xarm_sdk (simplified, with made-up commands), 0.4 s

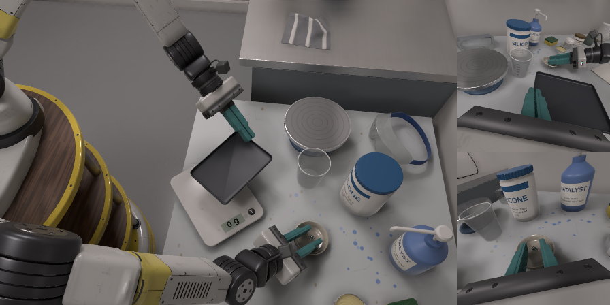R 860 -20 29, 64 57 -51, 67 -74 0, 28. L 684 197 111, 66 -48 -58, -59 -81 0, 2. Camera 731 -297 847, -10 51 -86, 99 14 -3
right.set_servo_cartesian([860.1, -20.2, 29.4, 179.8, -59.2, 42.2])
right.set_gripper_position(216)
left.set_servo_cartesian([684.3, 196.7, 110.7, -179.9, -54.8, -36.1])
left.set_gripper_position(14)

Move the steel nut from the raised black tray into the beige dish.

right.set_servo_cartesian([853.0, -16.9, 63.8, 179.7, -59.2, 43.7])
right.set_gripper_position(525)
left.set_servo_cartesian([668.8, 168.1, 81.8, -180.9, -55.1, -43.5])
left.set_gripper_position(0)
